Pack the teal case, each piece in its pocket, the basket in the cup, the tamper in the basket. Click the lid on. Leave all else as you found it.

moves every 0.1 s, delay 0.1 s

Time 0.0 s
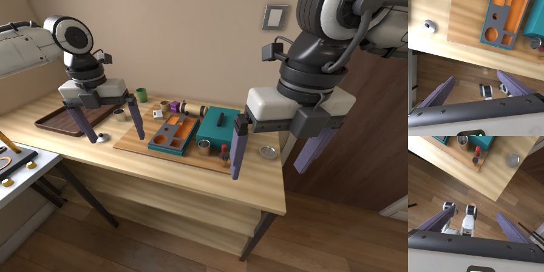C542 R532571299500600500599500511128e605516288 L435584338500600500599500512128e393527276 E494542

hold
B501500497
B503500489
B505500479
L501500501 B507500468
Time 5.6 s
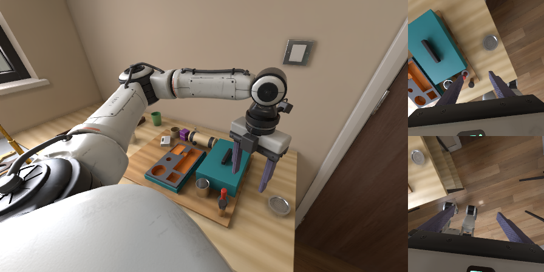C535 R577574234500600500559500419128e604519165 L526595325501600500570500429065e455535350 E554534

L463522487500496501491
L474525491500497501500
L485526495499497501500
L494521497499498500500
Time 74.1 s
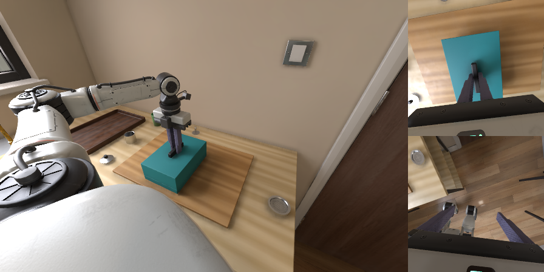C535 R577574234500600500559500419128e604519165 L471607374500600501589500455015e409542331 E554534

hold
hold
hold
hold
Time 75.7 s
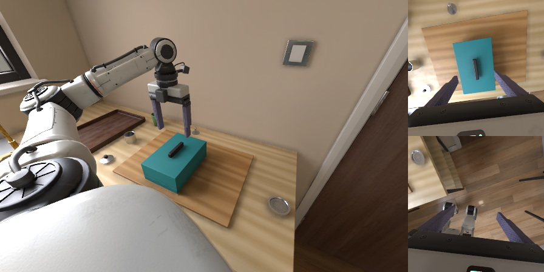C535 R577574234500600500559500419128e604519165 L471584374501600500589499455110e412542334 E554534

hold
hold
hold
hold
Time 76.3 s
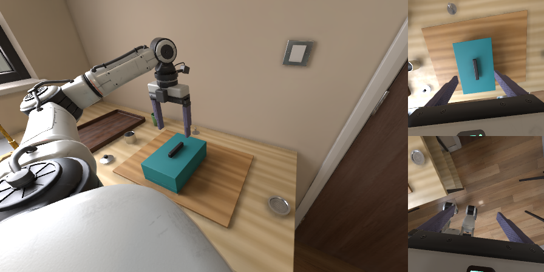C535 R577574234500600500559500419128e604519165 L471584374501600500589499455110e413542334 E554534

done
